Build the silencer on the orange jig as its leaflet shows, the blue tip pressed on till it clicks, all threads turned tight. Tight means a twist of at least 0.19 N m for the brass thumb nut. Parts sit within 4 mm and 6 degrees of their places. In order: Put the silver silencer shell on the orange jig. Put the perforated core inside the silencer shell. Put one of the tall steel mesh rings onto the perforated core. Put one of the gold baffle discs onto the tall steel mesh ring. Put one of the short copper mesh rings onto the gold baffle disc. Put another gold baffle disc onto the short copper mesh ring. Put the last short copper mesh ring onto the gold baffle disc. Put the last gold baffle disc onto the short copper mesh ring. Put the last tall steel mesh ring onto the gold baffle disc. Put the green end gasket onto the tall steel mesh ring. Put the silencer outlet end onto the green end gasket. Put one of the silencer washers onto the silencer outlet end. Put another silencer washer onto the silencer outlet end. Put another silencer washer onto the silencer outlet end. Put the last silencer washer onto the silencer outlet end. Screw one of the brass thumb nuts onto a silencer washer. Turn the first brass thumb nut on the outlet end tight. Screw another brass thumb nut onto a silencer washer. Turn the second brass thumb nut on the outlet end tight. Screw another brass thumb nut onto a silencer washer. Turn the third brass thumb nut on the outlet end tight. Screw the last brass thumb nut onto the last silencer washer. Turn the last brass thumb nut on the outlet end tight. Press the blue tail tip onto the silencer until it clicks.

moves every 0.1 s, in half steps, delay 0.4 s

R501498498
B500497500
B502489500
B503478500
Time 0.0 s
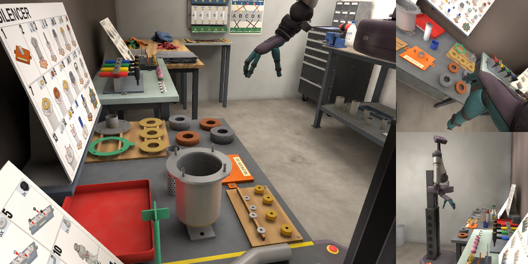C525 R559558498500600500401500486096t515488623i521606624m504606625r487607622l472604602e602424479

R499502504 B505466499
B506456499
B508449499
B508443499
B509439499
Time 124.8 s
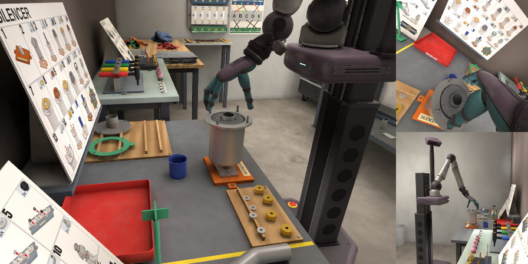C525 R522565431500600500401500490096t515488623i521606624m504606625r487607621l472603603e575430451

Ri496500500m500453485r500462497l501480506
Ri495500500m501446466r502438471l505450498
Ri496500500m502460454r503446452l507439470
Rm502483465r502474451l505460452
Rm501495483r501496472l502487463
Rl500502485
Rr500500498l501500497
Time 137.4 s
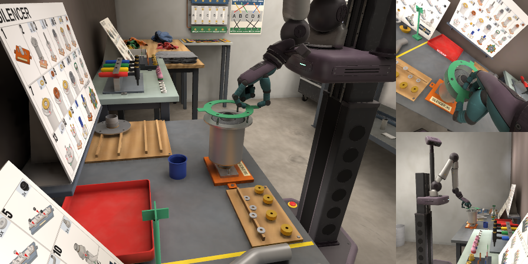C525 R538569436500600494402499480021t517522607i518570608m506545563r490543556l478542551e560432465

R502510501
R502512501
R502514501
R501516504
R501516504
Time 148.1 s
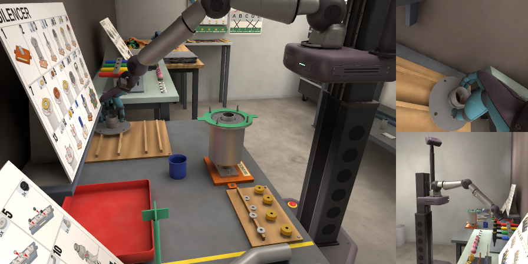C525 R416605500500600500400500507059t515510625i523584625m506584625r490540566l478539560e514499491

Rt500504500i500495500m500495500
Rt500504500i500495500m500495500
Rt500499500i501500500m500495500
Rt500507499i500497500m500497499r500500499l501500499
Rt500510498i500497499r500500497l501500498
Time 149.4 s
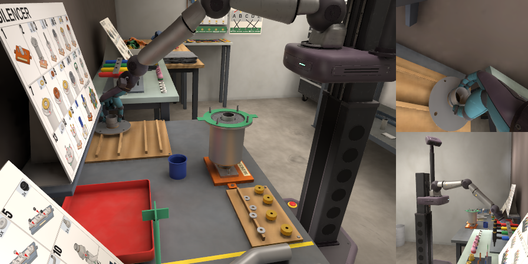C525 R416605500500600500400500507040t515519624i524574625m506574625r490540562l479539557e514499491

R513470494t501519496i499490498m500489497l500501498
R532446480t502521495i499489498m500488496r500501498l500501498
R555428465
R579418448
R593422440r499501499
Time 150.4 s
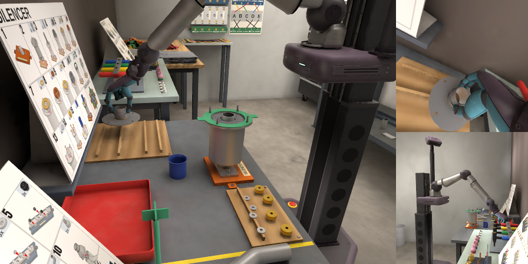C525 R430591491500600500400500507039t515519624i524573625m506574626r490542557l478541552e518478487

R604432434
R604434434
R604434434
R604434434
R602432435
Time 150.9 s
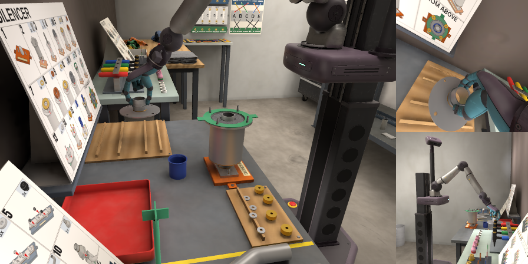C525 R451578477499600500400499507039t515519624i524573625m506574626r490542557l478541552e529456478

R602432435
R602432435
R604436434
R606442434
R609456431
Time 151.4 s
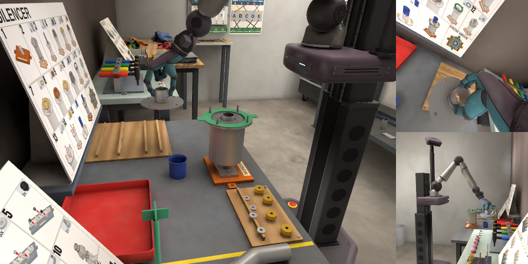C525 R473565464500600500400500507039t515519624i524573625m506574626r490542557l478541552e547440465

R612472428
R614484427
R614492427
R608502429
R600512436
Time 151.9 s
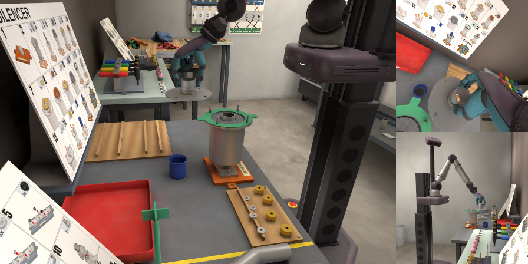C525 R495553449500600500400500507039t515519624i524573625m506574626r490542557l478541552e573432449

R574522454
R546526472
R522520489
hold
R502502501
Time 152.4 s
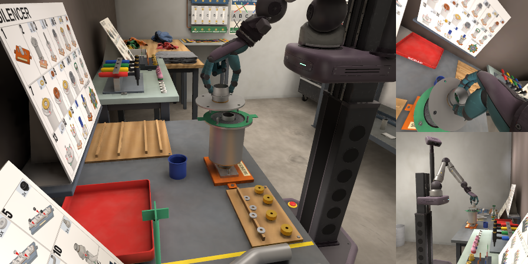C525 R517554435500600500400500507038t516519624i524573625m506572625r490542557l478541552e602436435

hold
hold
hold
hold
hold
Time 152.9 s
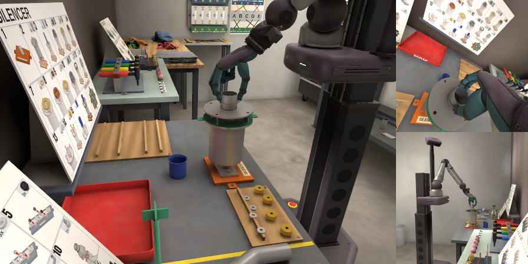C525 R521558432500600500400500507038t516519624i524573625m506572625r490542557l478541552e607439431

hold
hold
hold
R501498504
hold
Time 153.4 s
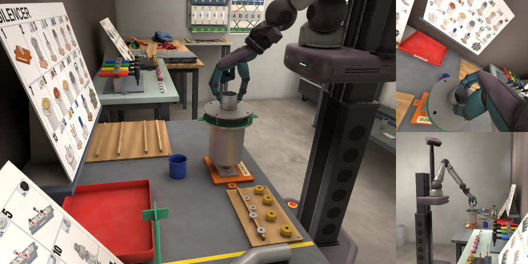C525 R521558432500600500400500507038t516520624i524573625m506572625r490542557l478541552e606439431

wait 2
R502498506498494501500
R504498505495490504500
R502498506495490504500
R501500504
R502502501
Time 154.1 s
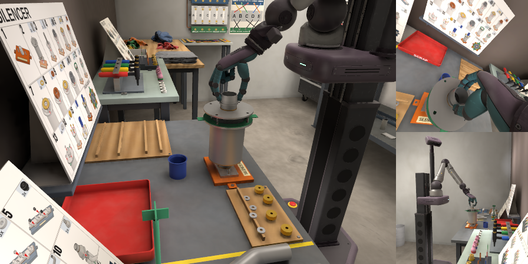C525 R521558432500600500400500507038t516520624i524573625m506572625r490542557l478541552e606439431

R502504501
R502504501
R501506504e482502503
R501510502
R501514502
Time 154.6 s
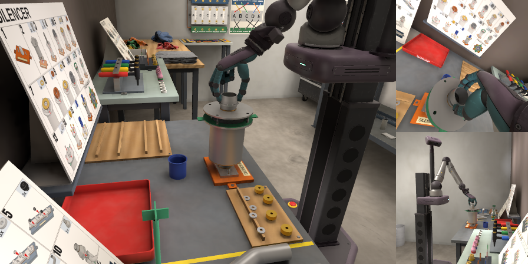C525 R521559433499600498400499502038t516519624i524573625m506572625r490542557l478541552e599434437

R501516502
R501516502
R501512504
hold
R503500503
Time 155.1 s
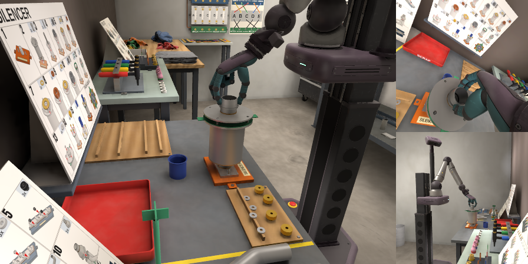C525 R521561432499600498400499502038t516519624i524573625m506572625r490542557l478541552e595434437

hold
hold
hold
R501500502t500510498i499494499m500495498
Rt499500500i500499500m500499500
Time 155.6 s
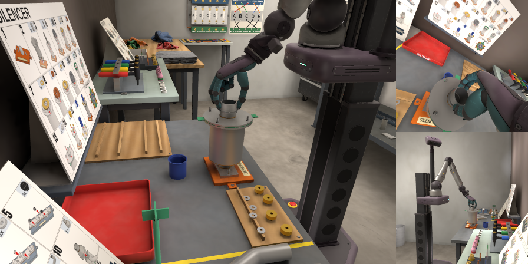C525 R521564432499600498400499502038t516520624i524573625m506572625r490542557l478541552e591435437

Rt500498500i500502500m500502500
Rt500497500i500505500m500504500
Rt500493500i500509500m500510500r500499502l500500502
Rt500493500r500499504l501498503
Rt500496500i500504500m500505500l501498504
Rr501497504l500499502
R503490503r501498504l500500502
R503476503
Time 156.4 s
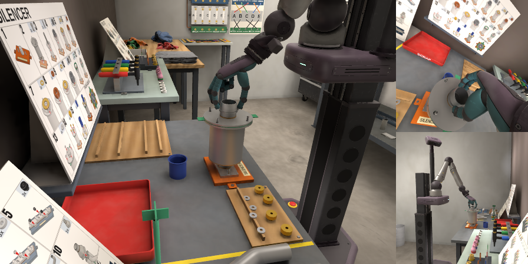C525 R521564432499600498400499502052t515513624i524580626m506579625r490542558l478541553e591435437

R502462501r500500502l500500502
R501454502
R501460502r499501502l501499503
R501474502
hold
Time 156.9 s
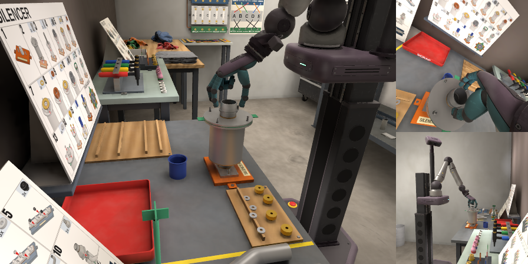C525 R521562433499600498400499502057t515511624i524583626m506582625r491539564l478540556e593435437

hold
hold
hold
Ri499501500m500499500
Rt499495501i497507501m499490497
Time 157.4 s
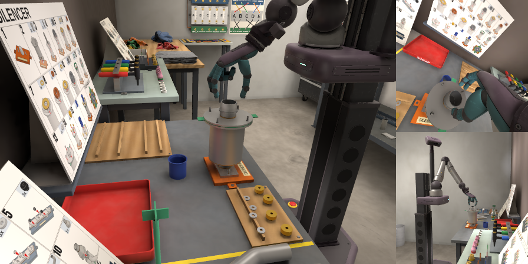C525 R521556432499600498400499502057t515511624i524583626m506582625r490540566l479539560e602434438

Rt500487501i495515501m499471480
Rt500481499i494519498m500465462
Rt500483498i494514497m501475459
Rt500489498i496508497m501490474
hold
Rm500499494
Rm500500495
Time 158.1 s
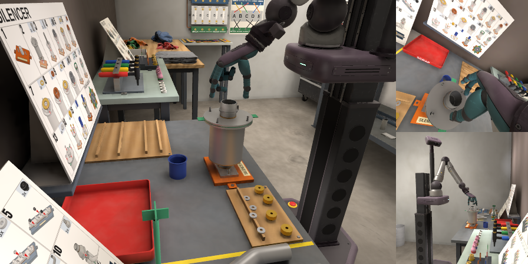C525 R521556432499600498400499502062t515499625i519598626m505553605r490540566l479539560e602434438

hold
hold
hold
hold
hold
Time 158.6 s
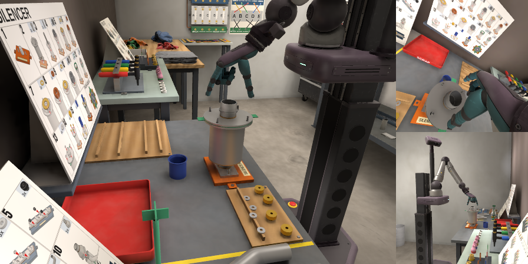C525 R521556432499600498400499502072t515488623i515606623m506543575r490540566l479539560e602434438

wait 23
R505502488500496500500t500507501i500488502
R509508472500492500500t500512501i500481497
R514520442500486500500t500514501i500483495
R517532416500482500500t500511497i500486484
R520548396500478500500t500511491i501489486
R522562389502476499500t500513483i501490490
R525574391502476499500i501490497
R523580393500476500500t501511491i501495500
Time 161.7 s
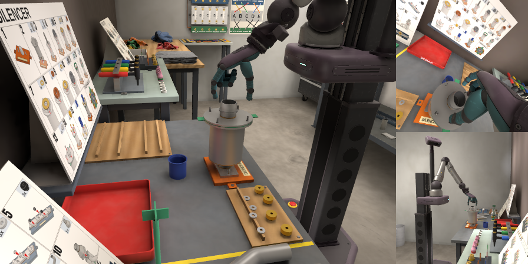C525 R522557428499600498400499498051t515499624i515587621m506543574r490540566l479539560e602435436

R522584398500476500500t501510497i500495500
R522586398500476500500t500500499i500498499
R522588398500476500500t500502499i501494498m500500498r500500498l500501498
R523588400500478500500i500499500m500500501r501500500l500501500
R523586400499478498500m500500501r500500501
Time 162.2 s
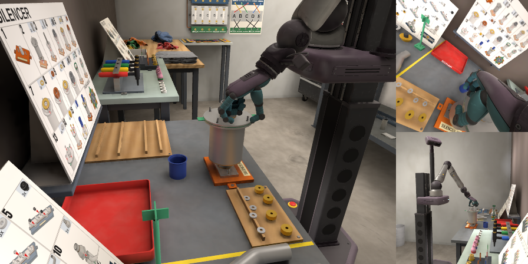C525 R527570406499600499402499482025t516517608i517571608m506543574r490540566l479539560e602446424

R523586400499478498500r500500501l500499501
R522584402499478498500t501504499i501496499m500500499r500500499l500500499
R519580409500478500500t501503500i500501500m500501500r500501500l500499500
R516562427498482501500t500503500i500498499m500500499r500500499
R512544449498488501500t500500501i499502501m500500501r500500501
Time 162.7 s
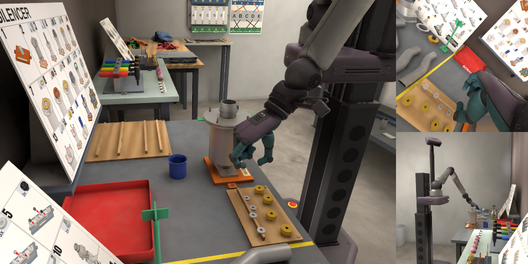C525 R531589384500600500406500466018t516523606i517568607m506543574r490540566l479540559e599462412

R507522473498494501500
R505510488
Ri500501500
hold
hold
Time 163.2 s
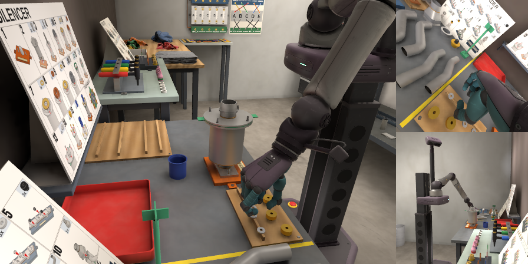C525 R535604366500600500412500453014t517526606i517567607m506544574r490540566l478539559e600478405

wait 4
R499510504
R499524504
R499540504
R501544502
R501542502
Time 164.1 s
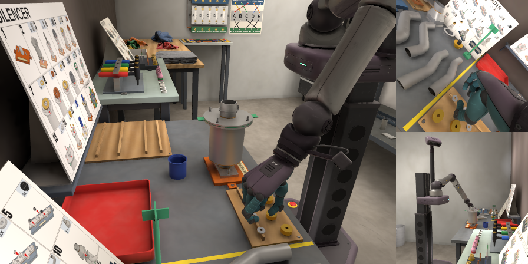C525 R535606365500600500412500452016t517525607i517569608m506543575r490540566l478538559e600480404

R501532502
hold
R501508502
hold
hold
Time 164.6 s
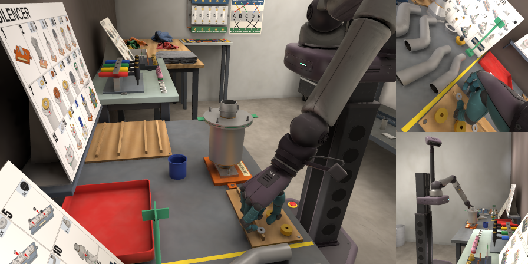C525 R535613365500600500412500452016t517525607i517569608m506543575r490540566l478538559e598486403

hold
Rt501505500i501495500
hold
Ri500495500
Rt500502500i500495500
Ri501495500
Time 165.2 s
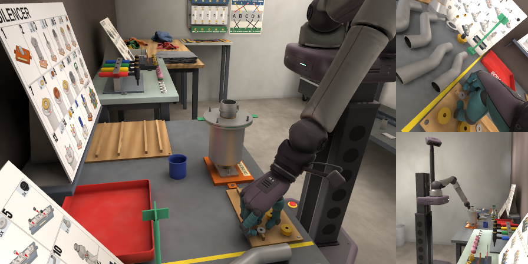C525 R535616365500600500412500452016t517525607i517569608m506543575r490540566l478538559e597488403

Rt500502500i501495500
Rt500503500i501495500
Rt500499499i500499499
Rt500502498i500497498m500500498r500500499l501501499
Rt500503498m500500497r500500497l501501497
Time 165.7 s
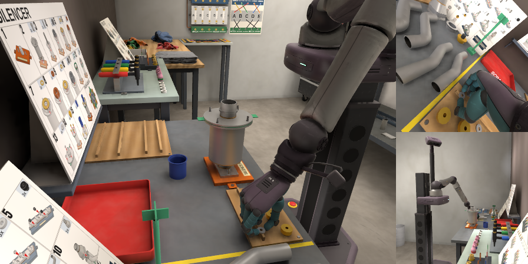C525 R535616365500600500412500452007t518531607i518561608m506543575r490540566l478538559e597488403

Rt500504499i500497499m500500497
Ri500496499m500500497r500500497l500500497
Rm500500497r500500497l500500498
Rt500503498m500500497r500500497l500500498
Rm500500497r500500497l500501498
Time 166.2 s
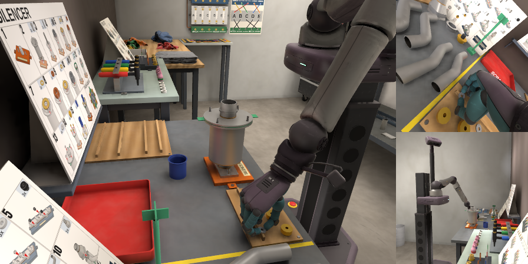C525 R535615365500600500412500452004t518532606i518558607m506543573r490540565l479539558e597488403

hold
Ri500498499m500500497r500501498l500501498
R499492504t501506496i501496498m500500497
R498478507r500501498l500501498
R493454521m500501498
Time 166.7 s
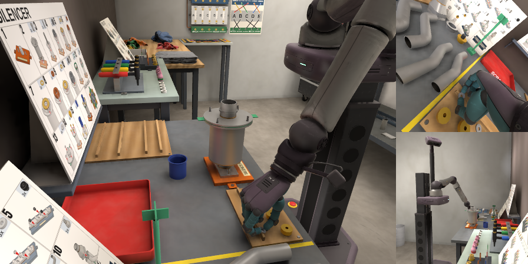C525 R535615365500600500412500452003t518532607i518557607m506544568r490540560l479540554e597488403

R488428543t500506496r499501498
R478410567500498500500m500501498
R473404585r500501499
R469404594r500502499
R468404599
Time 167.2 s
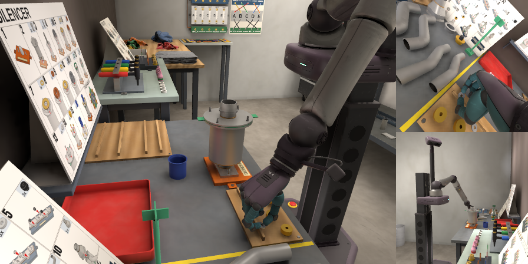C525 R534611366500600500412500452003t518533607i519557607m506544564r490541557l478541552e597485403

R468404599
R467404601500498500500
R469404601
R469402601
R468402599500498500500
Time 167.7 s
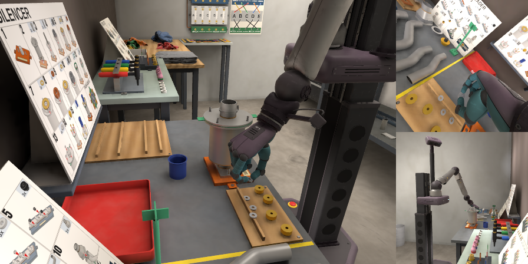C525 R528591384500600500413500451004t518533607i519557607m506545562r490543556l478541551e582461415

R468400597
R466406599
R466416606502498499500
R463436615
R460458622t500506495i500496500l500500499
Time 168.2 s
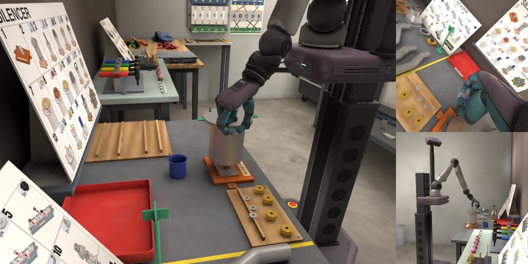C525 R521571404500600500413499450004t518533607i519557607m506545562r490543556l478541551e573441436

R460484622500498500500
R464510613
R470528590
R483540557
R493538527
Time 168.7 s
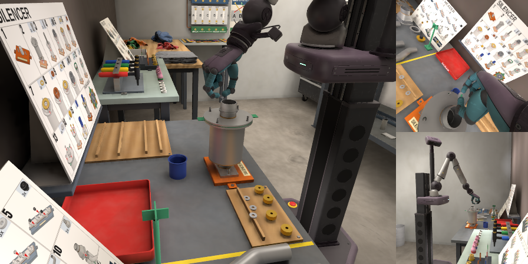C525 R513557427500600500414500449004t518533607i518558608m506545562r490543556l478542551e570428462

hold
hold
R502502501500500500500
hold
hold
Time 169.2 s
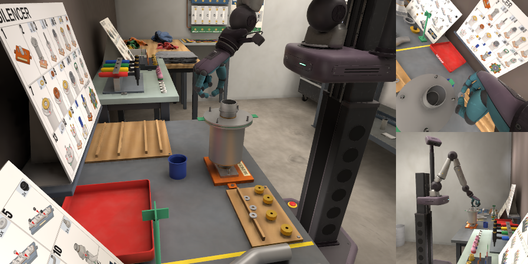C525 R508563441500600500414500449004t517533607i518559609m506545562r490543556l478541550e559430475

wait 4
R505508503
R507516502
R507524504
R503524503t501505496i501494497
R503520503
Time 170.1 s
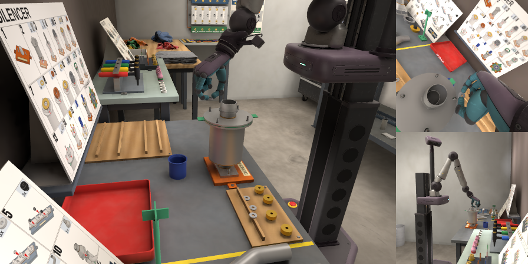C525 R508564441500600500414500449004t517533607i518559609m506545562r490543556l478541550e557431475

R501514502
R501510502
R502508501
R502508501
R502506501
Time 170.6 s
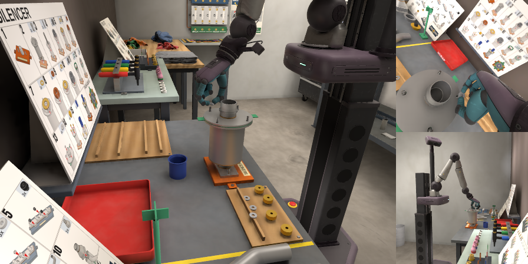C525 R509569441500600500414500449004t518533607i518558608m506545562r490543556l478541550e554433473

R501506502
R501504502
hold
R502502501
hold
